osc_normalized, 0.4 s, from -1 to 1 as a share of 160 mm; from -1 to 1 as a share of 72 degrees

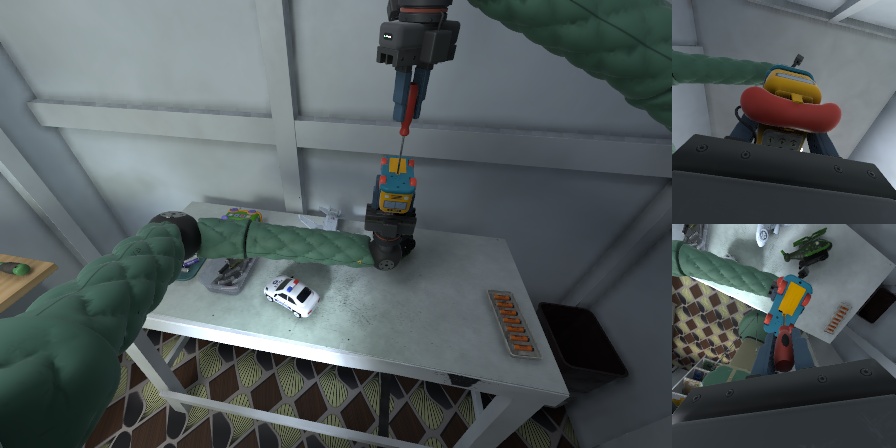R 631 -26 544, 1 0 -100, 63 -78 0, 22. L 651 -27 395, -1 0 100, 0 100 0, 57. Base. Head 9 39. Camera 150 14 689, 76 13 -64, 16 -99 0

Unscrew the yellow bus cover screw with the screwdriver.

[-0.002, -0.008, 0.038, 0.001, 0.002, -0.311, 1.00, -0.003, 0.000, 0.001, 0.000, 0.000, 0.000, 0.14, 0.000, 0.000, 0.000, 0.000, 0.000]
